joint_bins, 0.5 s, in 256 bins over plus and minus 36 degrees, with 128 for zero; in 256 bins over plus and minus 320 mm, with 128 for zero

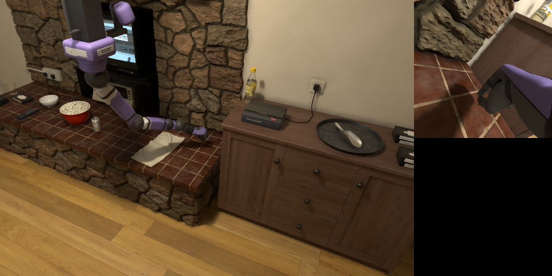R joints 22 22 52 23 -17 8, 559 -336 68, 25 -28 -93, 61 -70 37, 0, tips 12 40 121, 18 51 120, 6 35 81, -8 30 71, -17 31 64. Torso joints 126. Base. Camera -978 -1085 1241, 75 35 -56, 45 -89 3

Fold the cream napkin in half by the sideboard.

128 129 125 128 130 129 0 128 128 128 128 128 128 128 128 128 128 128 128 128 128 128 141 128 128 128
